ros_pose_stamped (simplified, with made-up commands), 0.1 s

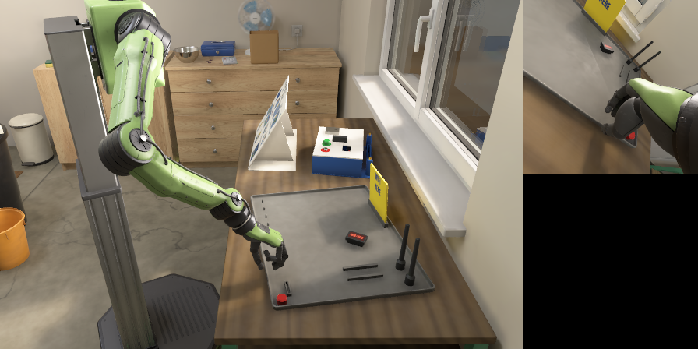R 251 -487 49, -6 -13 -99, 95 -30 -2, 22, tips 15 28 124, 23 65 125, 7 65 125, -10 40 66. Base. Camera -114 -1283 825, 35 79 -49, 91 -42 -2
pose: {position: {x: 0.2511, y: -0.4869, z: 0.0488}, orientation: {x: 0.804, y: 0.591, z: -0.063, w: 0.035}}
gripper: {position: 0.0221}
thumb: {thumb_x: 0.0150, thumb_y: 0.0280, thumb_z: 0.1242}
index: {index_x: 0.0233, index_y: 0.0650, index_z: 0.1253}
middle: {middle_x: 0.0066, middle_y: 0.0652, middle_z: 0.1253}
ring: {ring_x: -0.0104, ring_y: 0.0402, ring_z: 0.0657}
base: {forward: 0.0000, left: 0.0000, turn_left: 0.000}

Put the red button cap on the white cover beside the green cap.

pose: {position: {x: 0.2488, y: -0.4837, z: 0.0486}, orientation: {x: 0.802, y: 0.593, z: -0.063, w: 0.032}}
thumb: {thumb_x: 0.0150, thumb_y: 0.0279, thumb_z: 0.1243}
index: {index_x: 0.0233, index_y: 0.0650, index_z: 0.1252}
middle: {middle_x: 0.0066, middle_y: 0.0647, middle_z: 0.1252}
ring: {ring_x: -0.0104, ring_y: 0.0402, ring_z: 0.0658}
